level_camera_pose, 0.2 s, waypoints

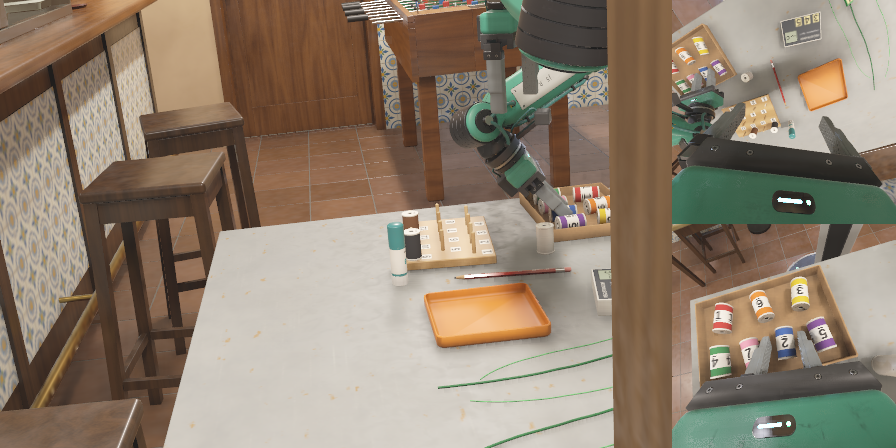R 333 522 1545, 66 75 -4, -6 0 -100, 39. L 223 269 1305, 0 100 0, -52 0 -85, 110. Camera 551, -3 31 95, 99 11 0
R583631636566575496494500400039 L556567576500600500448500415110

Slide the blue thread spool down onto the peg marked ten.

R583632636566575496494500400039
